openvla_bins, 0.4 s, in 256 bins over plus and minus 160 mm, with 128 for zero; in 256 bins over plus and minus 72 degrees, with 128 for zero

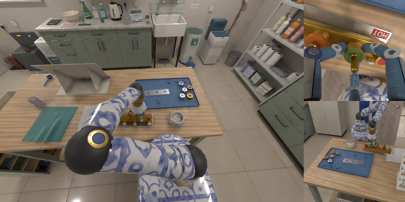R -79 98 724, 0 59 81, 97 19 -13, 33, tips 0 -25 145, 20 13 145, -20 13 145. Base. Head -4 54. Camera 1588, 0 -59 -81

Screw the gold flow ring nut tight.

128 128 128 129 180 199 32 128 128 128 128 128 128 128 128 128 128 128 128 128 128
